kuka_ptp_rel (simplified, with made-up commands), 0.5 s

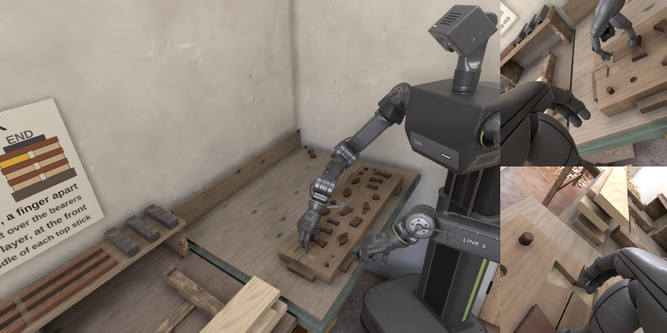R joints 35 21 -52 92 26 -61 23, 544 -28 82, 4 2 -100, 88 48 5, 49, tips 13 9 104, 20 71 105, 5 70 106, -9 34 55, -18 33 50. L joints 35 60 -53 123 49 -54 23, 457 177 155, 4 -3 -100, -82 57 -5, 50, tips 13 -8 104, 20 -70 105, 6 -71 106, -8 -34 55, -18 -33 50. Torso joints 801. Base. Camera 884 708 837, -18 -86 -47, -96 27 -11

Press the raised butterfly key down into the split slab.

R: PTP_REL {A1 2.53, A2 0.75, A3 1.44, A4 6.14, A5 1.83, A6 -7.19, A7 1.07}
R: GRIP(30.4)
R: SET_thumb({thumb_x 1.1, thumb_y 18.4, thumb_z 0.5})
R: SET_index({index_x 0.1, index_y -11.1, index_z 0.1})
R: SET_middle({middle_x 0.0, middle_y -7.6, middle_z 0.0})
L: PTP_REL {A1 -0.33, A2 0.50, A3 0.12, A4 0.67, A5 -0.28, A6 0.18, A7 0.38}
L: GRIP(49.6)
